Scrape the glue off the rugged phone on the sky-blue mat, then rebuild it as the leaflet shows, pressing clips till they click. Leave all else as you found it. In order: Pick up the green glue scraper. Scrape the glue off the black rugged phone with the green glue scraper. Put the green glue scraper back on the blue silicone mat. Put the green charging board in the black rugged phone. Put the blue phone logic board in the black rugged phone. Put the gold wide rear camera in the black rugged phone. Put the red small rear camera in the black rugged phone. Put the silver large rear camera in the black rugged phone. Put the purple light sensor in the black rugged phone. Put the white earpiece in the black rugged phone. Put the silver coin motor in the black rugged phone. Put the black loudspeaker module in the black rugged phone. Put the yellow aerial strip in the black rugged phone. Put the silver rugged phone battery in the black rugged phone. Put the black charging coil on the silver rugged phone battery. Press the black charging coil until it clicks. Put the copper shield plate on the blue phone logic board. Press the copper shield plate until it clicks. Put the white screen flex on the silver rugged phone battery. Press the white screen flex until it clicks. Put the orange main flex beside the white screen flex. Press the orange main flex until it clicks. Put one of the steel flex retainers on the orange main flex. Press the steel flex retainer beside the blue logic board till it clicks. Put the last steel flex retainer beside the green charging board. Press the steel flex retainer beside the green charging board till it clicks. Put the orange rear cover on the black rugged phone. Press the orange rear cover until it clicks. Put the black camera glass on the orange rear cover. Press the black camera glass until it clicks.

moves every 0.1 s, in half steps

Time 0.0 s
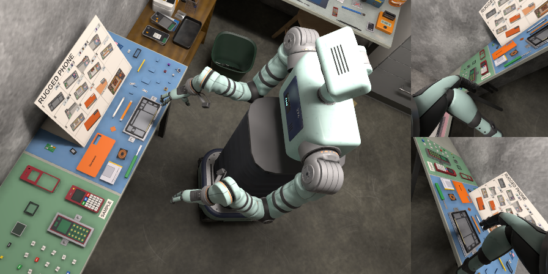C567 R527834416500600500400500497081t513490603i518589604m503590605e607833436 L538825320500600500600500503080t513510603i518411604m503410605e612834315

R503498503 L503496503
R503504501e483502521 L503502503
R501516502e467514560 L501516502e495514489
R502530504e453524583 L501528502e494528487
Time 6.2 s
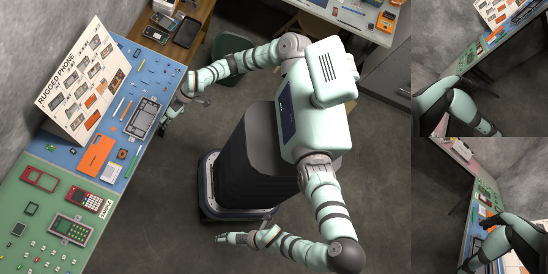C567 R524839400500600500429501429081t513490603i518589604m503590605e585832465 L578839288500600500600500495080t513510603i518411604m503410605e626728268

R498496470498452501500
R499496483498468501500
R501498493500484500500
hold
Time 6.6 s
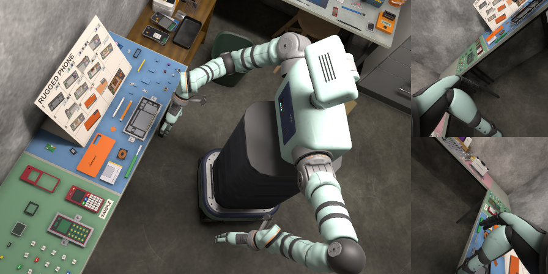C567 R524839396500600500445500416081t513490603i518589604m503590605e580829464 L578839288500600500600500495080t513510603i518411604m503410605e626728268

hold
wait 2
R503496503
R504496505
hold
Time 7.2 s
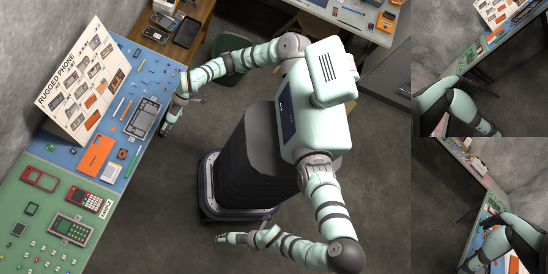C567 R524839396500600500445500416081t513490603i518589604m503590605e580829464 L578839288500600500600500495080t513510603i518411604m503410605e626728268

R503498503
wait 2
B501501498
B505502490
B510505480
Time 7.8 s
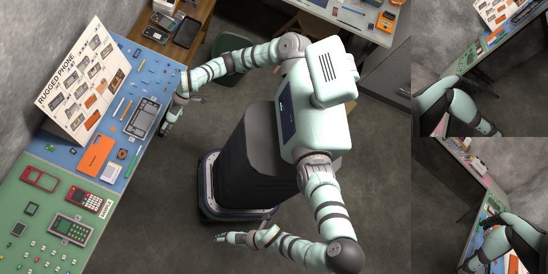C567 R524838397500600500444500417081t513490603i518589604m503590605e580829465 L576839289500600500600500494080t513510603i518411604m503410605e624728268

B515507469
L496500502502500499500 B519509459
B524511451
B528513443
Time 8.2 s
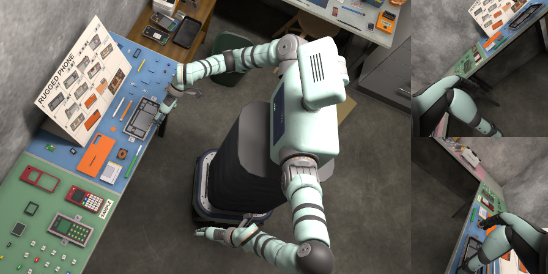C567 R518839405500600500436500423081t513490603i518589604m503590605e582829467 L560839292500600500599500484080t513510603i518411604m503410605e601729266

B532514435
B534515429
B536516426
B538516423
